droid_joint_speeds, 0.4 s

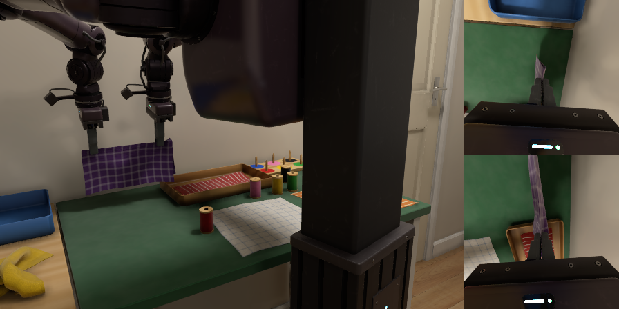R joints 103 14 -112 85 -70 5 84, 547 -52 955, 15 -3 -99, 96 -23 16, 2. L joints 100 25 -110 80 -69 6 41, 592 124 955, 15 -4 -99, 96 -24 16, 2. Torso joints 759. Base. Camera -371 459 1164, 74 -63 -24, -66 -76 -2

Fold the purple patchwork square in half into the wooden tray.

[0.08, 0.43, -0.06, 0.38, 0.07, -0.23, -0.09, 1.00, -0.03, -0.26, 0.07, 0.01, 0.03, -0.17, 0.27, 1.00, -0.002, 0.000, 0.000, 0.000]
